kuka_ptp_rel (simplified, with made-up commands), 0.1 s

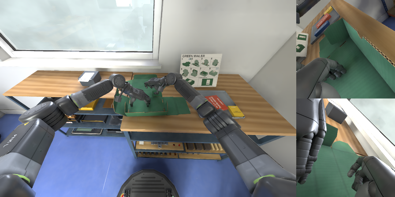R joints 65 15 -51 61 71 -51 -28, 659 -17 23, 15 20 -97, 57 78 25, 39, tips 14 9 113, 15 82 113, 6 43 75, -10 41 66, -21 39 60. L joints 74 30 -74 80 96 -63 -49, 529 54 16, 6 -1 -100, -1 100 -1, 90, tips 17 7 124, 21 -98 125, 4 -97 124, -12 -99 122, -28 -99 105. Torso joints 232. Base. Head 0 42. Camera 122 0 519, 68 0 -73, 0 -100 0

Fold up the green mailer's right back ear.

R: PTP_REL {A1 0.32, A2 0.41, A3 0.17, A4 0.56, A5 0.10, A6 -0.58, A7 0.33}
R: GRIP(37.1)
L: GRIP(87.2)
